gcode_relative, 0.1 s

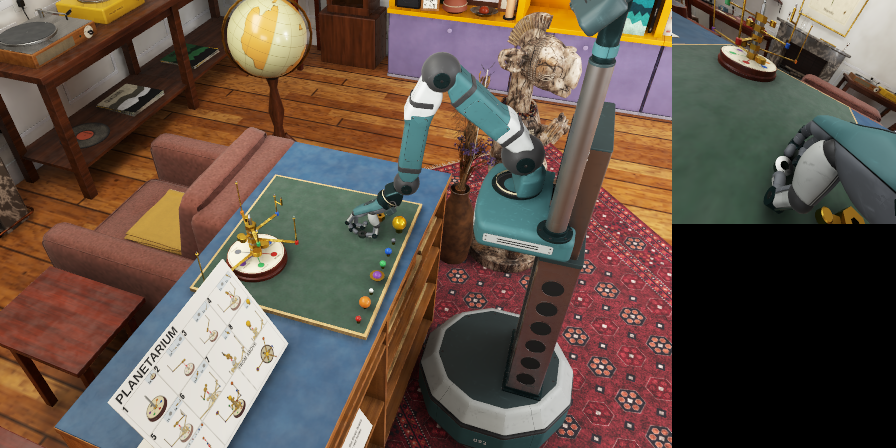R 481 145 14, 2 27 -96, 100 -8 0, 14, tips 17 26 106, 17 67 107, 6 43 74. Base. Camera 32 1404 1241, 29 -69 -66, -93 -36 -4

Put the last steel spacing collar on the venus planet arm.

G91 G1 X-0.1 Y-0.5 Z-0.5 A0.0 B0.0 C0.0 S11.4
M100 (index) 0.0 -1.7 0.0
